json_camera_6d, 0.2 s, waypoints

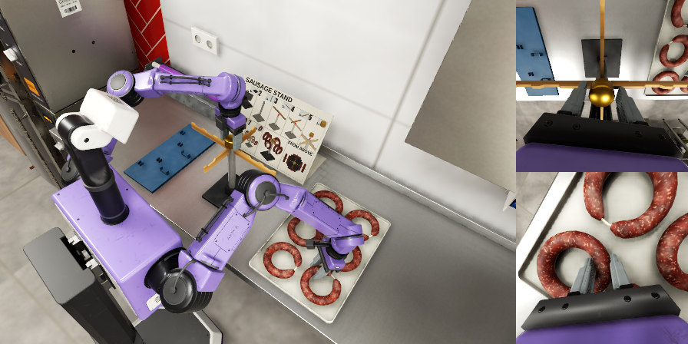R 194 323 1168, -34 66 67, -18 -74 65, 31. L -89 -102 1170, -4 66 75, 66 58 -48, 54. Base. Camera 1104, 4 -66 -75
{"right": {"position": [0.194, 0.323, 1.168], "rotation": [-0.925, -0.101, -0.367, -0.176, -0.741, 0.648], "gripper": 0.031}, "left": {"position": [-0.089, -0.102, 1.170], "rotation": [0.749, -0.475, 0.462, 0.661, 0.579, -0.477], "gripper": 0.054}, "base": [0.000, 0.000, 0.000]}

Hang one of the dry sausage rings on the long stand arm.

{"right": {"position": [0.194, 0.324, 1.169], "rotation": [-0.924, -0.102, -0.368, -0.177, -0.740, 0.649], "gripper": 0.000}, "left": {"position": [-0.089, -0.102, 1.169], "rotation": [0.269, -0.715, 0.645, 0.962, 0.225, -0.152], "gripper": 0.054}, "base": [0.000, 0.000, 0.000]}
